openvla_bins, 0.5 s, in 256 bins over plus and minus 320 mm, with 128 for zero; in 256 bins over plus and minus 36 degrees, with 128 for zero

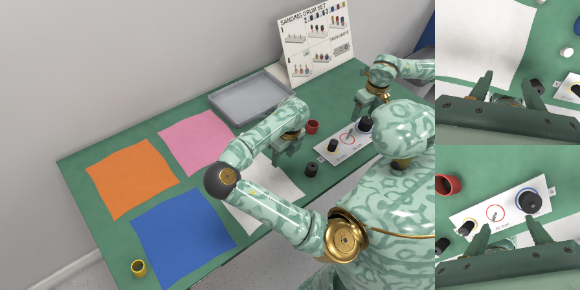R 531 -110 1199, 0 65 76, 91 -32 27, 68. L 210 43 1066, 1 64 76, 78 -48 40, 56. Base. Camera 958, 0 -65 -76

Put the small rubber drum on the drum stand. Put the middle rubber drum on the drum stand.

111 140 118 128 122 121 151 88 147 111 128 124 124 136 128 128 128
